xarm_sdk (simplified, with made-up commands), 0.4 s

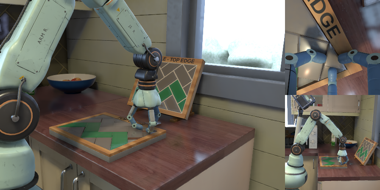R 403 -49 29, 1 0 -100, 51 -86 0, 25, tips 0 -22 132, 17 10 133, -18 10 133. Base. Camera -265 -651 359, 71 66 -22, 68 -73 1
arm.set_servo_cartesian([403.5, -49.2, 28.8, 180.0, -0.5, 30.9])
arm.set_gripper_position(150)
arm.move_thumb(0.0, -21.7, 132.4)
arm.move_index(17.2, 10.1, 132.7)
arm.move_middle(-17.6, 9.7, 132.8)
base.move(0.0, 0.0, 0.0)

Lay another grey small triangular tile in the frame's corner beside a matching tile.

arm.set_servo_cartesian([403.3, -49.4, 32.8, 180.0, -0.6, 30.9])
arm.set_gripper_position(164)
arm.move_thumb(0.0, -23.7, 132.4)
arm.move_index(19.3, 11.1, 132.7)
arm.move_middle(-19.6, 10.7, 132.8)
base.move(0.0, 0.1, 0.0)
